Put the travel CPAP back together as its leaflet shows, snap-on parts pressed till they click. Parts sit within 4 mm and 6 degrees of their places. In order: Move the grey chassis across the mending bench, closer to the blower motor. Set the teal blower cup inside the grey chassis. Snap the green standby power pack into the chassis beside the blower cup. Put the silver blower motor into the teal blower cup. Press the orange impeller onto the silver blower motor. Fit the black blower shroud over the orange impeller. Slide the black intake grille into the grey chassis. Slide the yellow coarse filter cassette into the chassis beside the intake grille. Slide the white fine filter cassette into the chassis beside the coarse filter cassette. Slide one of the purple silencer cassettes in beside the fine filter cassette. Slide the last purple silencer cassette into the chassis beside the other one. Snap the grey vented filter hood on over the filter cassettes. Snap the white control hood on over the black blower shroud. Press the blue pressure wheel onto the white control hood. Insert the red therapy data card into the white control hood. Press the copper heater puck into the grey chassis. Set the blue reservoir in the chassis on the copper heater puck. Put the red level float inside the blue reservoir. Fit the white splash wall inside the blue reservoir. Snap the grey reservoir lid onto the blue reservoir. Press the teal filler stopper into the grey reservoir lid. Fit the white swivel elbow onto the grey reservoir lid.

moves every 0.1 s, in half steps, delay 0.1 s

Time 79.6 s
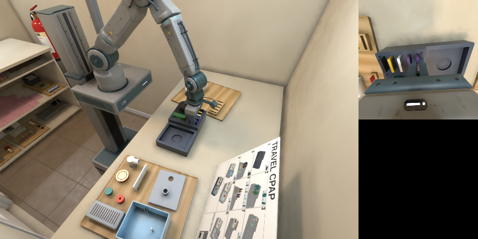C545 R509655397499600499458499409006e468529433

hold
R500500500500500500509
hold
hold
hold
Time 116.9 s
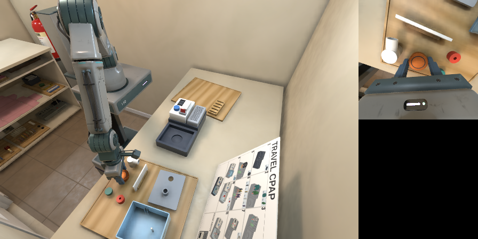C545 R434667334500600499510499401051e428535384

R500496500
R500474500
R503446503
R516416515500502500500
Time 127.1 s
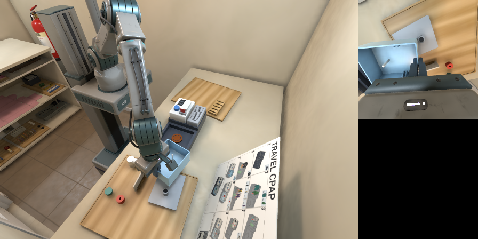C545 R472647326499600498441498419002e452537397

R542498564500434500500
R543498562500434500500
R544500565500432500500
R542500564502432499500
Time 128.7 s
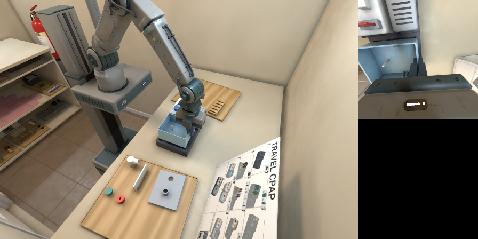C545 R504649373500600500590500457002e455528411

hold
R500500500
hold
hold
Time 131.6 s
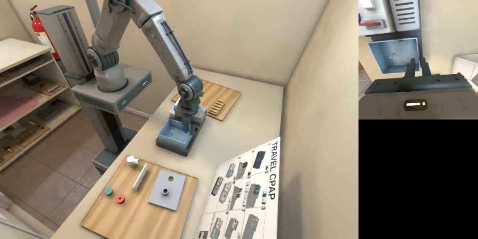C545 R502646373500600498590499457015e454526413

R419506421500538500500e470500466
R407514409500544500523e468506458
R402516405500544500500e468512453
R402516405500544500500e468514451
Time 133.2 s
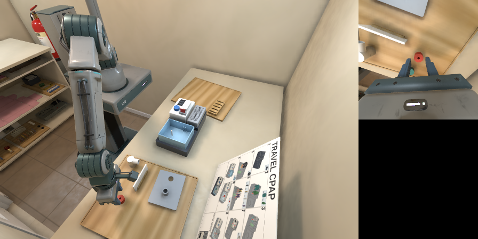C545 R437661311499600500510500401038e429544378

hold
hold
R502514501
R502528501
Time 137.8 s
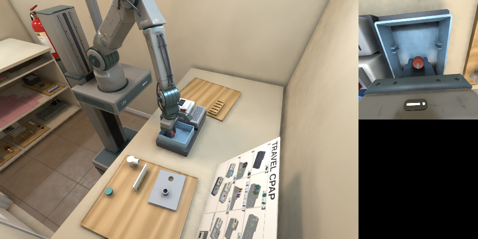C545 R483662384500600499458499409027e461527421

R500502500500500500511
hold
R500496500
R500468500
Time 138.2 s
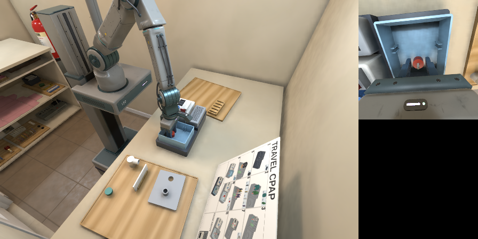C545 R483663384500600499458499409038e461527421

R500436500
R495400503
R481384507500504500500
R448412521500524500500e436442557
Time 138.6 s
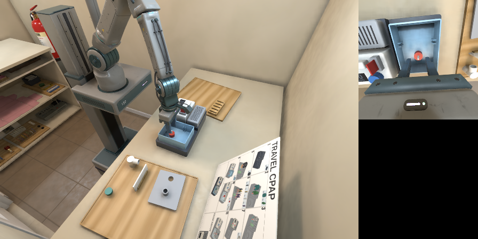C545 R483651384500600499458499409038e455520426

R417460528500548500500
R407502513500564500500
R416518480500570500477
R440526435501570502500
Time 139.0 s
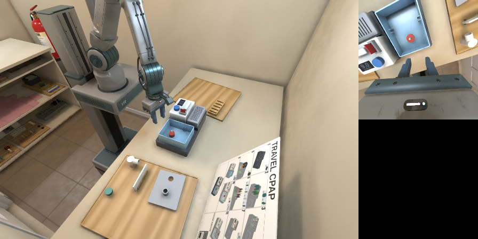C545 R467641388501600498430499428038e444511435

R464524402501570502500
R476524379500568500500
R478524373500568500500
R477524369500568500500
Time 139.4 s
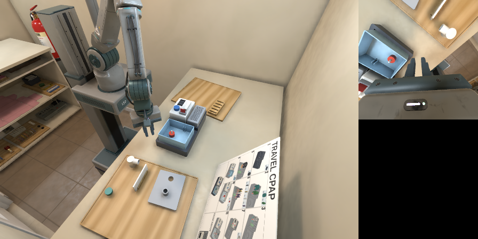C545 R459645368500600499405499469015e449517424

R479524369500568500500
R479524369498568499500e534574424
R479526377498564499500
R486528411498546499500
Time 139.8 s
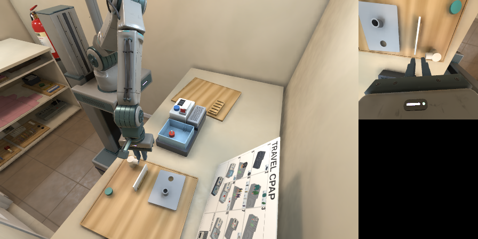C545 R455650341499600499401499517015e456530408

R492530448500528500500
R497520480
hold
hold
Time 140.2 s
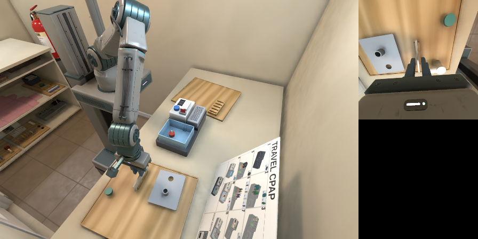C545 R453655331499600500406499534015e459541399

R499500502498500499500
hold
hold
R502514499
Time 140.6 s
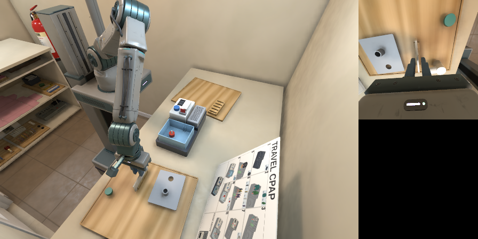C545 R453655332499600499406499534015e458540399

R502532499
R501542498501500498500
R501538498
R501524498
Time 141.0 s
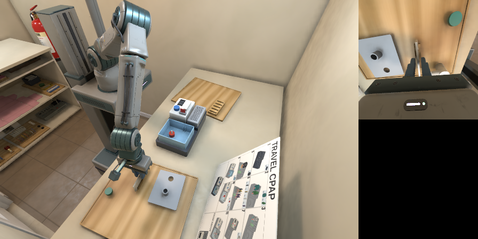C545 R453661331500600499406500534015e459543397

R500510500500500500485
hold
R500498500
hold
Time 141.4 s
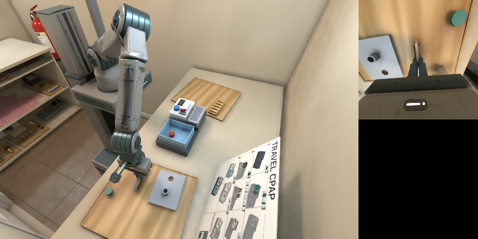C545 R453663331500600499406500534004e459545396

R500494500
R500472500
R503444503
R517420521
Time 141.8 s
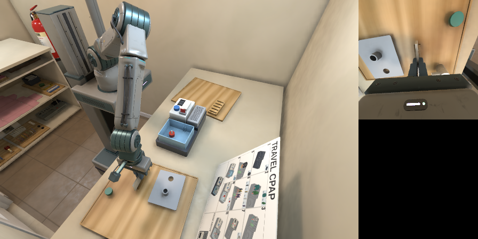C545 R453660331500600499406500534004e459544396

R533410543500502500500
R558428573500504500500e517448586
R576456592e526460593
R583474603501504502500
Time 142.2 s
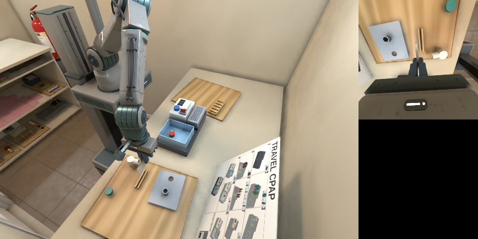C545 R462645341500600499407501536004e459533409

R583474603500504500500
R580474604500506500500
R583476603
R583480603502506501500
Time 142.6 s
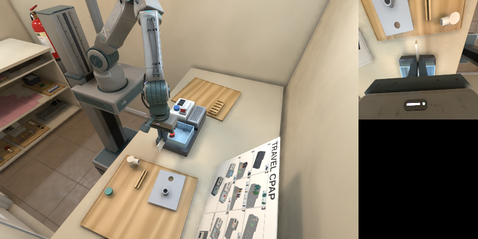C545 R477640360500600498408501539004e463526428

R577490595e513494577
R554514567
R529538537500502500500
R509540511
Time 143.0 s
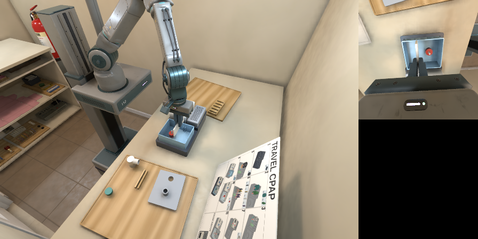C545 R492640379500600498409501541004e466525442

R501524502
R500508500
hold
hold
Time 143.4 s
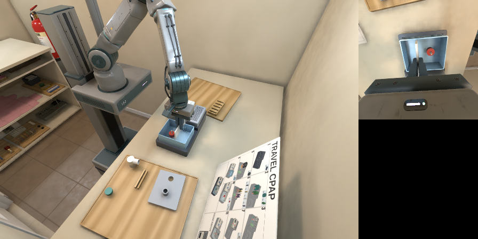C545 R493644379500600498409501542004e469528442

hold
R500500500502500501500
R500502500
R500510500
R500516500
R500524500
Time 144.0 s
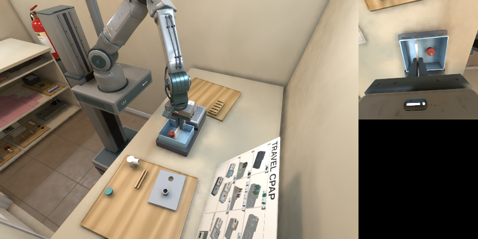C545 R493645379500600499409500542004e469528441

R500530500
R500534500
R500534500
R498534499
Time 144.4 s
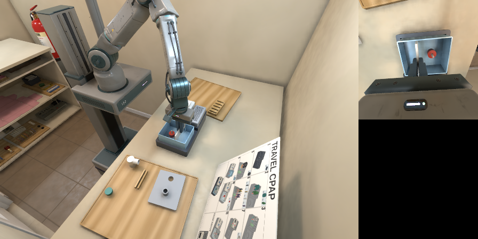C545 R493651379500600499409500542004e471531439

R499534502
R500526500
R500516500
hold
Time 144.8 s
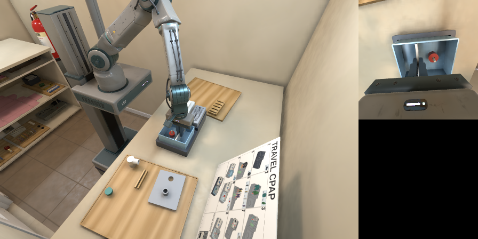C545 R493657380500600499409500542004e474534436

R500502500
hold
hold
R500500500502500501511
hold
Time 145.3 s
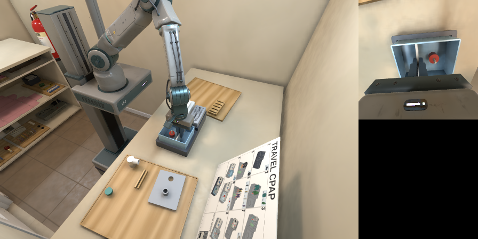C545 R493658379500600499409500542004e474535436

hold
hold
R500484500
R500456500
R498420491
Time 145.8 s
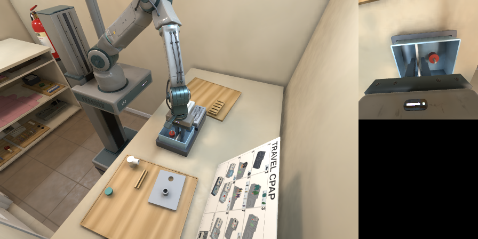C545 R493657379500600500409500542015e474534436

R494394477500498500500
R487414442500496500500
R480468403500492500500e500512450
R474518372499492502520
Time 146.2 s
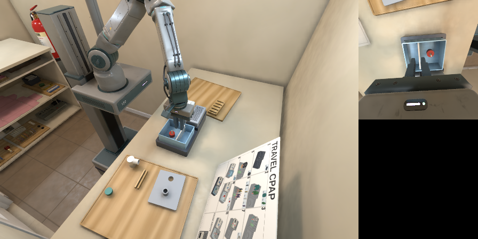C545 R492639375500600500409500541015e467526438

R471538363500490500500
R470540365498490499500
R468540364499492498500
R472540365498492499500
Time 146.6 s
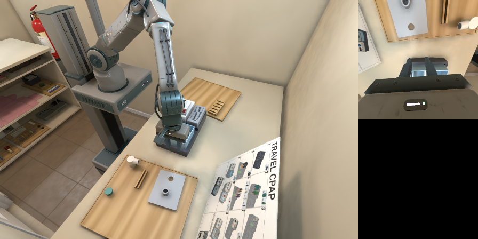C545 R486644348499600500406500534035e469537419

R470538366500492500500
R475540385498492499500
R482542418499494498500
R492534454
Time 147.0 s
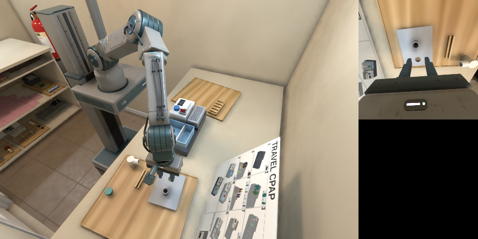C545 R481651325499600500405499530035e466552398

R497516482
hold
hold
hold
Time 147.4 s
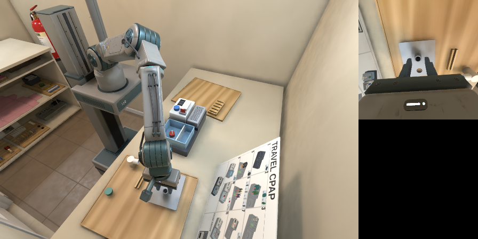C545 R479657316500600499404500528035e465557393

R500516500
R502532501
R502544501
R501538498499500502500e510528495
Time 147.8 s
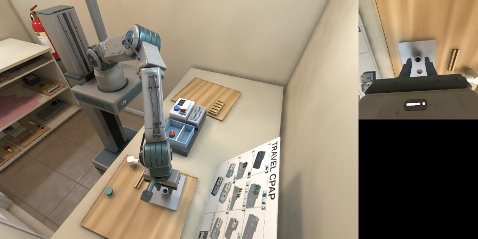C545 R479660316500600499404500528035e465559392

R498524499e509520498
R500508500500500500481
hold
hold
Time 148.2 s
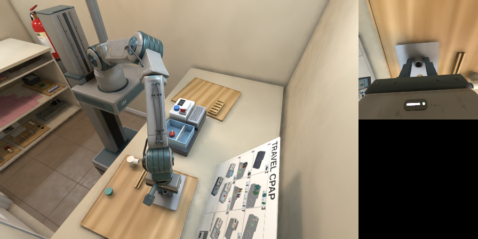C545 R479665316499600499404499528023e466562391

hold
R502494501
R500472500
R501442502
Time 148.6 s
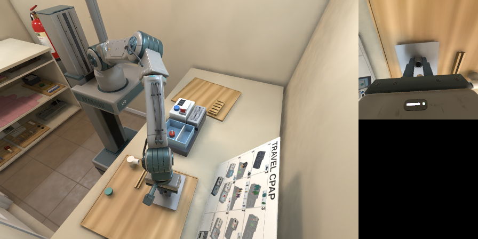C545 R479664316499600499404499528021e466562391

R503410511
R507394525500496500500
R509418542500474500500
R512458560500452500500
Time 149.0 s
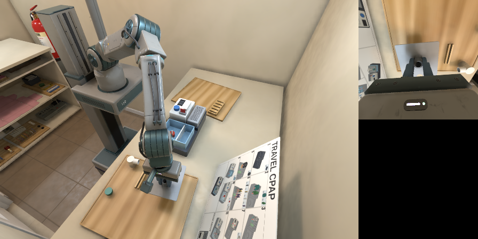C545 R480649319499600499404500527021e465552396

R517488580502440501500e502450551
R522494591501436502500
R524498598500436500500
R523498600500436500500
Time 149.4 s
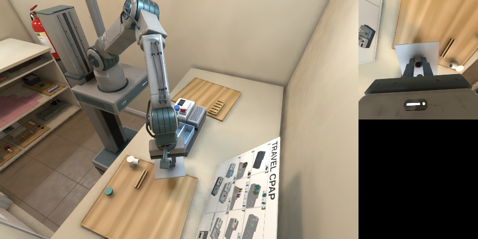C545 R484644336499600499401499484021e465540407

R521498600500436500500
R521496600500436500500
R522498598500436500500
R522498598502436501500
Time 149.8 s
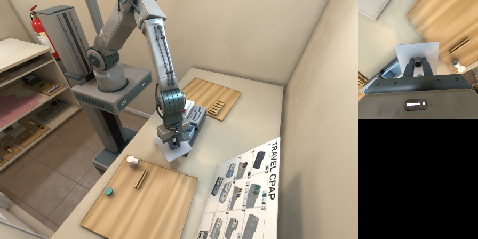C545 R488644356500600498418499442021e462530418

R522498598502436501500
R519498593500440500500
R515504571500454500500
R510510546500470500500
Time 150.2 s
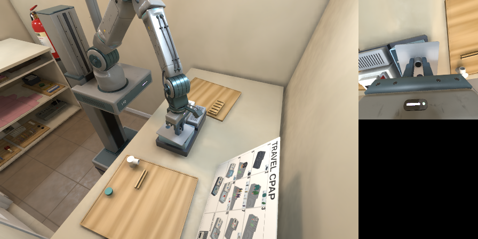C545 R493643375500600499450499413021e458523426

R505512520
R502510507502496501500
R500508500
hold
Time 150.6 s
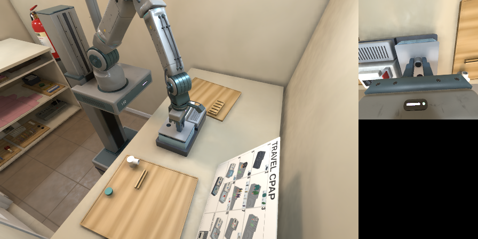C545 R494645379500600499459499409021e458522427

hold
hold
R498500501498502499490
hold
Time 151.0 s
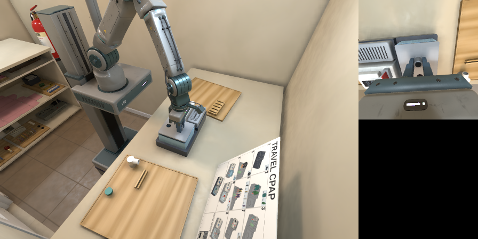C545 R494646379500600499458499409021e459523427

hold
R499502502
R500508500
R499512502
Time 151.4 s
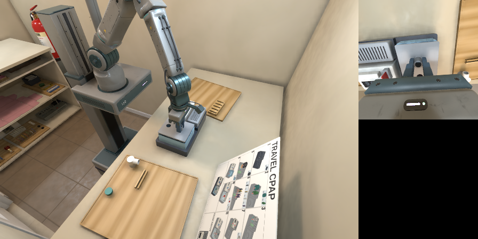C545 R493646379500600499458499409021e459523427

R500512500
R500510500
R500516500
R498522499
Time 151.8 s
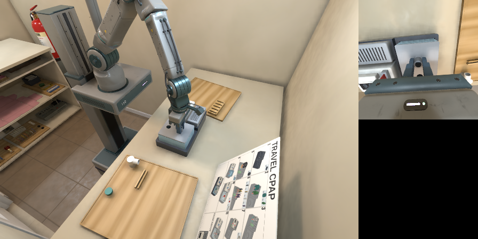C545 R493649379500600499458499409021e460524427

R498530499
R500538500
R500538500
R500536500
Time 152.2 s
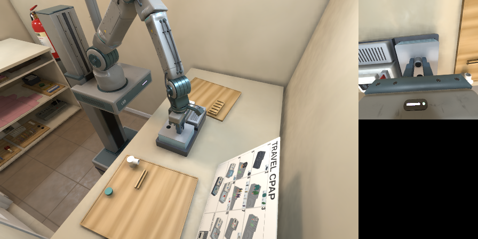C545 R493649379500600498458499409021e460524426

R498520499e510508503
R498504499
R498500499
hold
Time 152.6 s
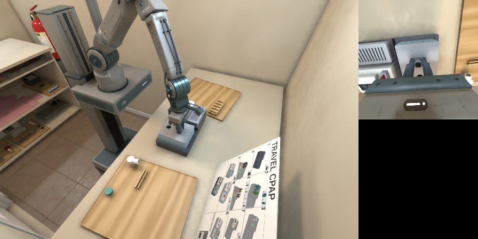C545 R493649379501600498458499409021e460524427

hold
R500500500
hold
hold
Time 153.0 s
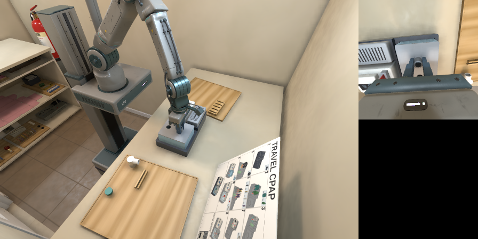C545 R493649379500600499458499409021e460524427

R500500500500500500513
hold
hold
hold
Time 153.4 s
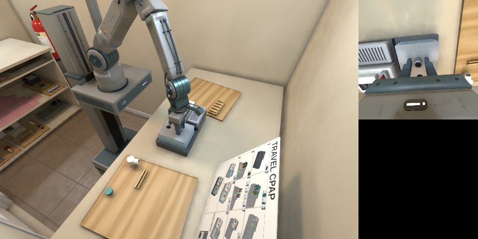C545 R493649379501600498458499409034e460524427

R500484500
R500456500
R493422494
R482396484
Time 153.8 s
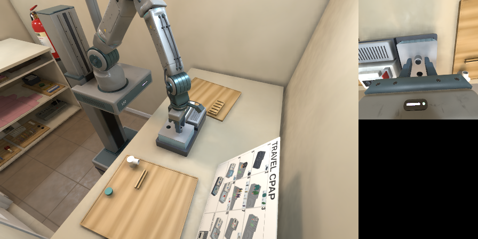C545 R493643379500600499458499409034e459522428

R457416461
R426472433
R404526412499500502504
R398546406
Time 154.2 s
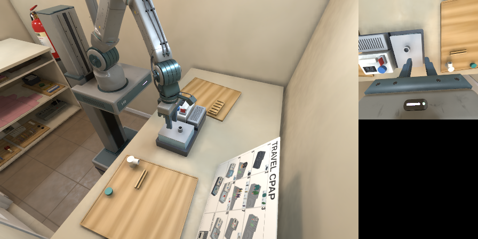C545 R483632370500600498458499409035e449515429

R399546411500500500500
R397546410
R399546409e481532422
R399546409e479538421
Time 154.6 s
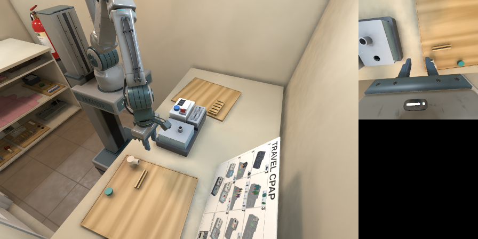C545 R464640354500600499458499409038e445520414

R399544409e471540419
R397544408e463544417
R399546409e457548417
R401546411e455552418
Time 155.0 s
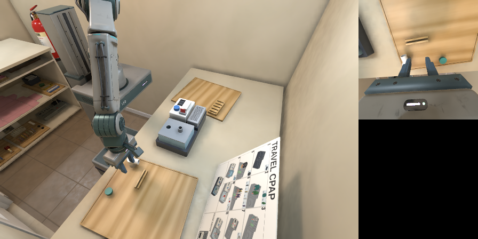C545 R443649335500600499458499409038e439528397

R414544423e458550430
R437544444e470546446
R467536470e483534466
R487518488e494516486
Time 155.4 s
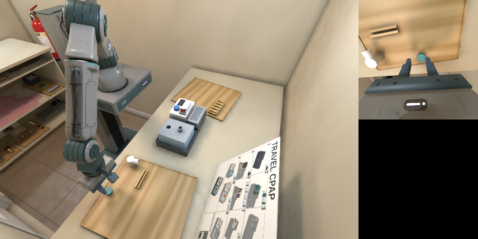C545 R425659319499600499458499409038e431538383

Re499502498
hold
hold
R502512501501500498500
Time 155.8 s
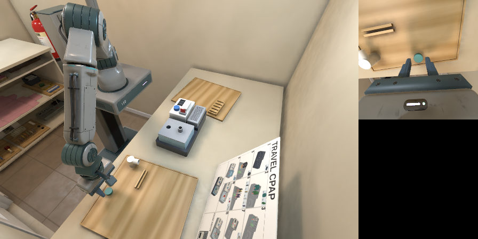C545 R424661318499600499458499409038e430540381

R502524501
R500532500
R502528501
R500518500
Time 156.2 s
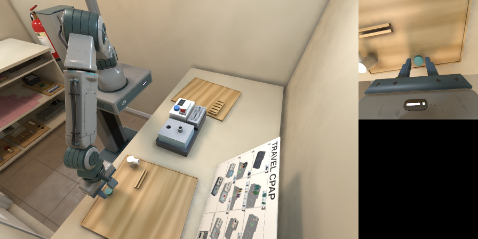C545 R424665318500600499458499409038e430542379

R500506500500500500485
hold
hold
hold
